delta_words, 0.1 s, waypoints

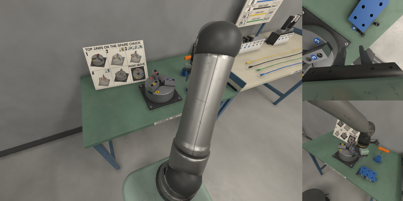R 249 523 603, 0 100 0, 91 0 -42, 34. Camera 1486, 0 77 64, 100 0 0

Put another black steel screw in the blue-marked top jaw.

R right 83 down 36 near 3 ccw 3
